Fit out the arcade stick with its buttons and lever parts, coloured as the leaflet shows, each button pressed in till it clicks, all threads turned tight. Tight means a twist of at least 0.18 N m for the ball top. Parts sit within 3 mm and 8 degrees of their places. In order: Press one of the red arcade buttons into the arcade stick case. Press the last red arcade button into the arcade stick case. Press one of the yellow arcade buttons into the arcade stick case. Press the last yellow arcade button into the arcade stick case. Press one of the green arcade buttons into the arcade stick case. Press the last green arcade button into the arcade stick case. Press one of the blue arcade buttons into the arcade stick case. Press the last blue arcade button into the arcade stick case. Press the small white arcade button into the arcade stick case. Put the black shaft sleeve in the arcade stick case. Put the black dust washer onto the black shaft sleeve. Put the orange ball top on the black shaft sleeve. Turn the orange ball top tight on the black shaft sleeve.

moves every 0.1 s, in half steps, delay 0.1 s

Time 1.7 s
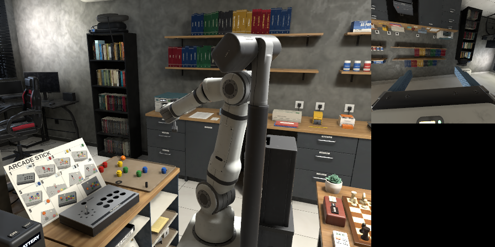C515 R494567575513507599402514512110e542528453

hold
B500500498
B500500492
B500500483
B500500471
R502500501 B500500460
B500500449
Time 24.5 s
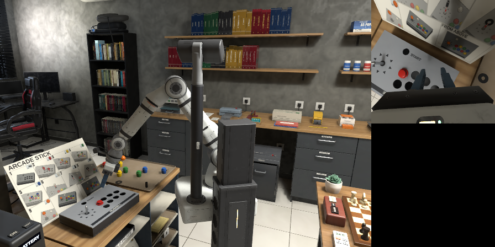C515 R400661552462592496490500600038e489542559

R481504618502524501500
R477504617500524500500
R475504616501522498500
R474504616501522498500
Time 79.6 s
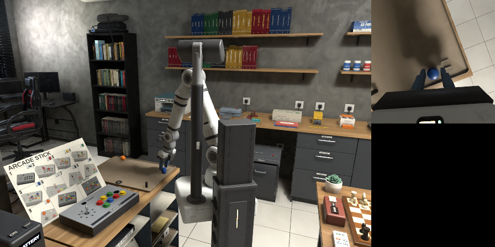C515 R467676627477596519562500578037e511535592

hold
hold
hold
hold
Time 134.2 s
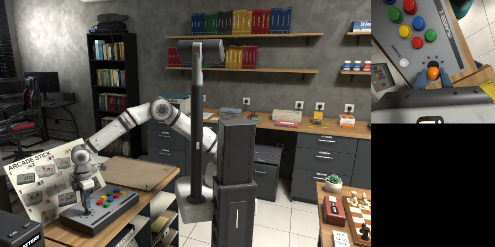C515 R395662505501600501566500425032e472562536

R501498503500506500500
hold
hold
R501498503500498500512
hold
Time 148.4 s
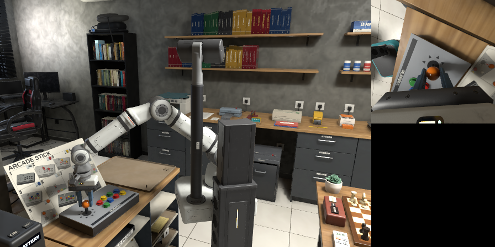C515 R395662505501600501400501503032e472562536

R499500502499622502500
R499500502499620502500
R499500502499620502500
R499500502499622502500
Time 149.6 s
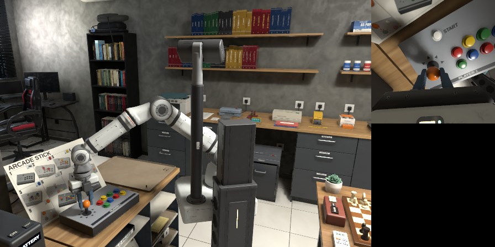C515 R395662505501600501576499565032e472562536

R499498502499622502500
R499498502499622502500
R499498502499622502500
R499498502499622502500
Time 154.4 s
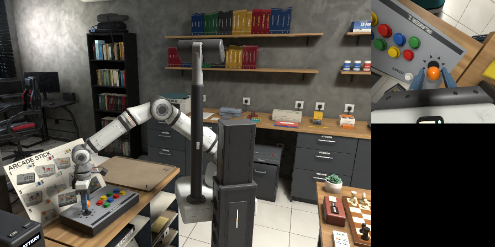C515 R396662505500600501516501401044e472562536

R500500500500500500465
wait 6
R499502502
hold
hold
R499502502500544500500
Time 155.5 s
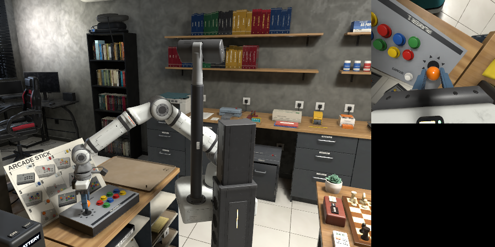C515 R396662505500600501516501401033e472562536

R499502502500588500500
R499502502500614500500
R499502502498616499500
R499502502498618499500
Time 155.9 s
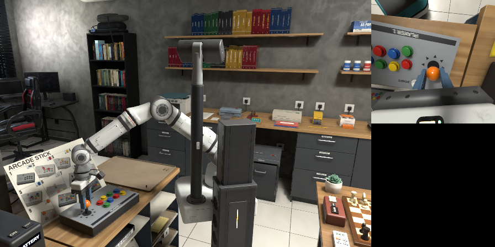C515 R396662505500600501470501405033e472562536

R499502502497618501500
R499502502499618502500
R499502502499616502500
R499502502499616502500
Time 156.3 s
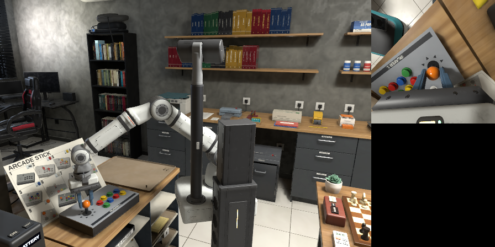C515 R396662505501600501410501456033e472562536

R499502502499616502500
R499502502499618502500
R499502502499618502500
R499502502499618502500
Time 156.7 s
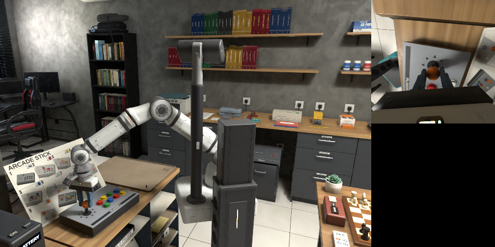C515 R395662505501600501405501532033e472563536

R499502502499616502500
R499502502499616502500
R499502502500616500500
R499502502500618500500
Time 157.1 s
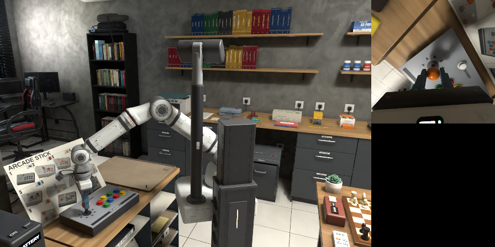C515 R395662505501600500457500590033e472562536

R499502502500618500500
R499502502500616500500
R499502502500616500500
R499502502500616500500
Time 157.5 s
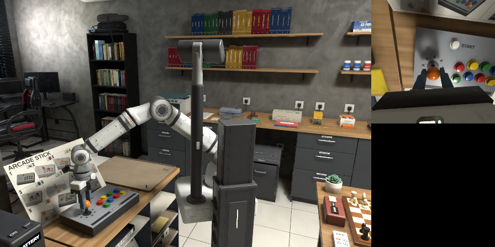C515 R395662505501600501535499594033e472562536

R499502502500618500500
R499502502499616502500
R499502502499616502500
R499502502499616502500
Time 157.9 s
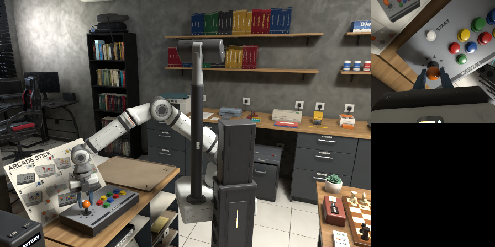C515 R395662505501600501591499541033e472562536

R499502502499618502500
R499502502499618502500
R500502500499616502500
R500502500499600502500
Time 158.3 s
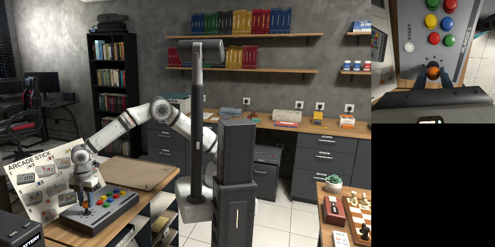C515 R396662505501600501594499465033e472562536

R498502499499578502500
R500500500500554500500
R499500502500538500500
R499500502500524500500
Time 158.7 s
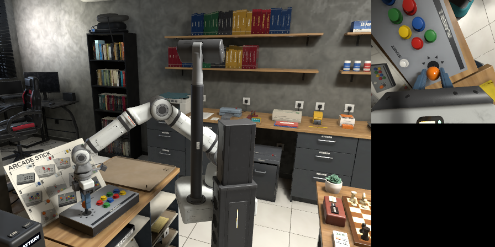C515 R396663505500600501563500422033e472562536

hold
hold
R497500501500506500517
hold
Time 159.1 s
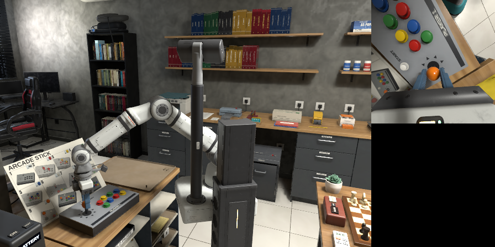C515 R396663505501600501556500417033e472562536

hold
R500500500
hold
hold
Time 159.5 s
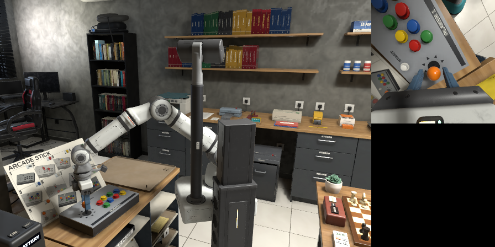C515 R395663505501600501554500416050e472562536

R500498500
R500482500
R502462501
R506436502
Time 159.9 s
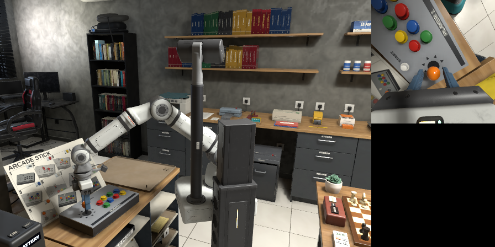C515 R396662505501600501554500416050e472562536

R513418506
R528402512
R546402520
R554418522
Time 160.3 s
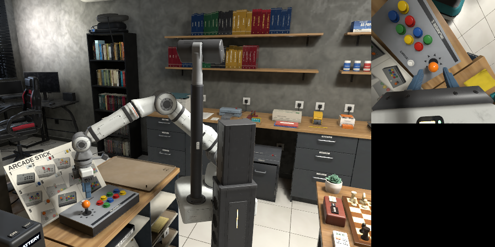C515 R397649506500600501554501416050e478555539

R549442523
R531470515
R513488506
hold
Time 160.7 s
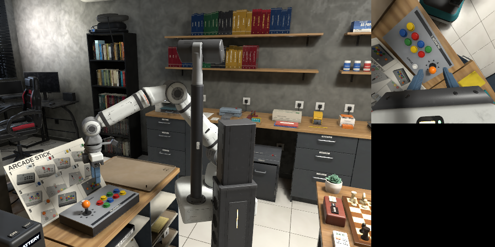C515 R407634510500600501554501416050e489545543

hold
hold
hold
hold
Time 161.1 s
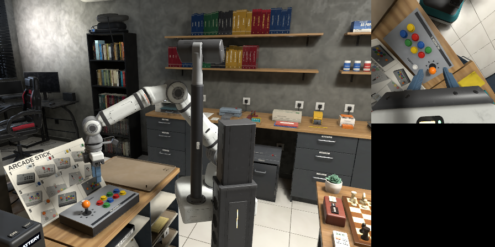C515 R408634510501600501554500416050e489545543

hold
hold
hold
hold
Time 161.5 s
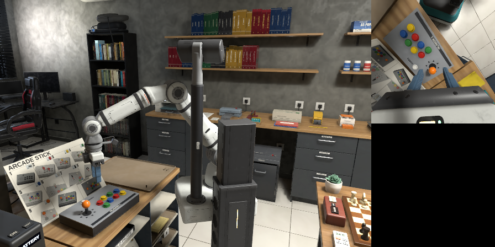C515 R408634510501600501554500416050e489545543

hold
hold
hold
hold
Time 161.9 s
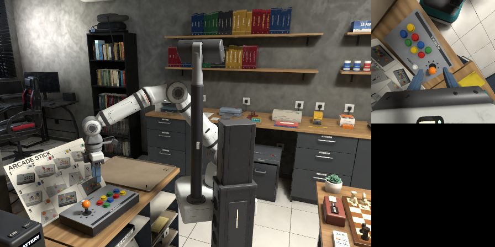C515 R408634510501600501554500416050e489545543

done
